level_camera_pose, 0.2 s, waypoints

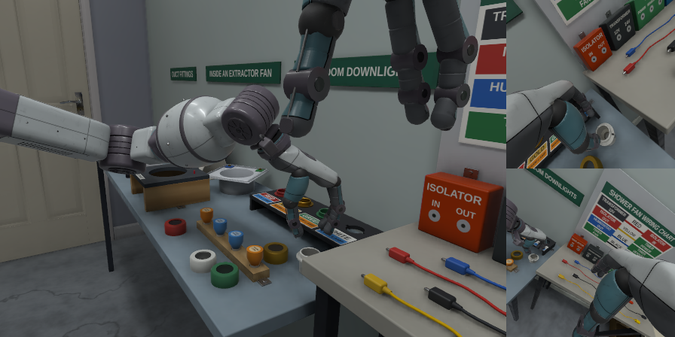R 93 23 275, 0 100 0, 86 0 50, 119, tips 21 -14 152, 30 130 154, 6 130 155. L 120 283 631, 3 100 1, -96 3 -26, 40, tips 21 -27 153, 30 -88 155, 6 -88 155. Base. Camera 379, 0 25 97, 100 -1 0
R523506319500600500586500550119t500500500i500500500m500500500 L530571408503600501404503474040t500500500i500500500m500500500 B500500500

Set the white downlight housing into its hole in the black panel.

L530571405503600501404503474040
